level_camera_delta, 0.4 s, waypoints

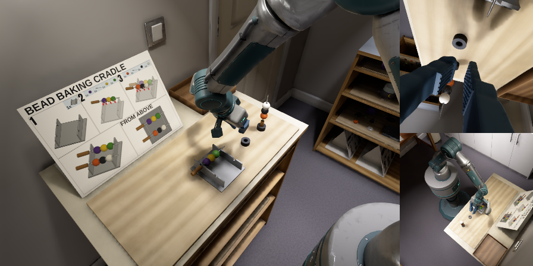R 109 546 580, 37 84 41, -73 -1 68, 16. Camera 661, -1 71 71, 100 2 0

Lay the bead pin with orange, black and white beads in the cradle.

R536472523539501464500
